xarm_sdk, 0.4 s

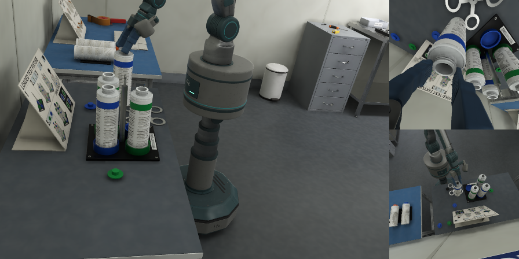R 549 63 1089, 47 5 -88, -10 99 0, 45. Base. Camera 1080 1515 1584, -48 -74 -48, -87 47 15
arm.set_servo_cartesian([548.8, 62.5, 1089.1, -179.7, 28.4, -173.9])
arm.set_gripper_position(428)
base.move(0.0, 0.0, 0.0)

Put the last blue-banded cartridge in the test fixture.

arm.set_servo_cartesian([543.1, 170.5, 1100.5, -179.7, 28.6, -162.1])
arm.set_gripper_position(337)
base.move(0.0, -0.1, 0.0)
